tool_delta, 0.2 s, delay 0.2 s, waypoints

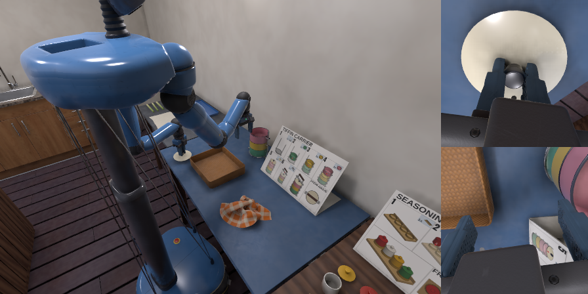R 95 717 1174, 0 100 0, 81 0 59, 94. L -317 887 1242, -1 100 0, -50 0 -87, 23. Base. Camera 1749, -4 57 82, 100 6 0

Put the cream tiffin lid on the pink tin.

R500499500500499501500 L488460430508505460477 B500500500
